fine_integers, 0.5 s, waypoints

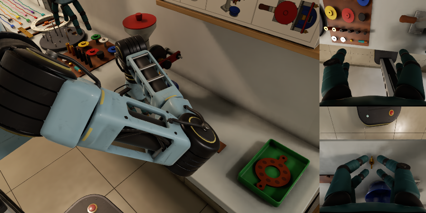R 368 -94 38, 0 0 -100, 10 100 0, 18, tips 19 -17 131, 19 17 131, -19 17 131, -19 -17 131. L 417 253 223, 0 0 -100, 0 -100 0, 112, tips 19 66 131, 19 -66 131, -19 -66 131, -19 66 131. Base. Camera -2 -539 595, 52 51 -69, 64 -76 -8
36780,-9405,3795,-1542,-31375,-44,1751,1882,-1668,13121,1857,1703,13103,-1857,1707,13087,-1857,-1706,13099,41692,25310,22273,31405,6,-34,11170,1858,6610,13104,1857,-6607,13105,-1857,-6607,13105,-1857,6613,13102,0,0,0

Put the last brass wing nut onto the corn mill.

36713,-9642,1570,-1534,-31367,-71,1752,1882,-1673,13123,1857,1703,13109,-1857,1698,13081,-1857,-1723,13114,41728,25330,22252,31408,10,-23,11170,1858,6610,13105,1857,-6607,13105,-1857,-6607,13105,-1857,6613,13102,3,12,-1
